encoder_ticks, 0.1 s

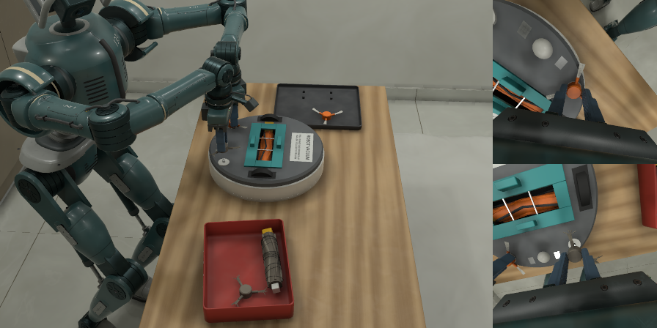R joints 99 14 -92 88 -81 91 -125, 453 -1 136, 0 0 -100, 32 -95 0, 26. L joints 90 46 -87 117 -89 93 -60, 397 163 95, 1 1 -100, -75 66 0, 30. Torso joints 333. Base. Camera 1050 -1089 1036, -34 71 -62, 91 42 -3
3177,2205,1000,3046,1126,3078,630,26,3068,2570,1059,3375,1031,3107,1360,30,333,0,0,2048

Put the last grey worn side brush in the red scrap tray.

3175,2204,1000,3037,1127,3078,622,1,3053,2563,1046,3360,1022,3096,1353,46,332,0,0,2048
